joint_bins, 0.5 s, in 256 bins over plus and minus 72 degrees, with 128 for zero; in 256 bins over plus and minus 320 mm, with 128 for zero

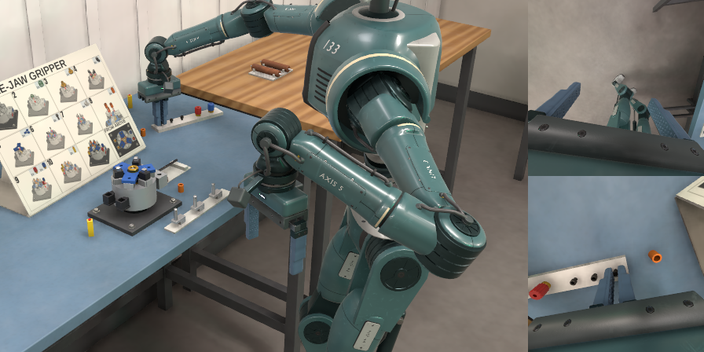R joints 75 51 -101 44 -80 67 -135, 526 -515 27, 1 0 -100, 80 60 0, 9. L joints -44 66 64 135 90 -115 61, 232 420 238, -1 -1 -100, 58 -82 0, 110. Torso joints 483. Base. Camera 273 1456 945, -2 -87 -48, -100 1 3

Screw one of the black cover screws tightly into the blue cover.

136 134 128 138 125 134 133 16 128 128 128 128 128 128 128 255 128 128 128 128
